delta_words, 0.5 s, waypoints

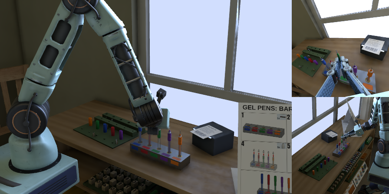R 41 502 1093, 14 52 85, 99 0 -16, 4. Camera 644, 0 34 94, 100 1 0

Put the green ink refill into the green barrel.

R away 1 tipnear 1 open 15
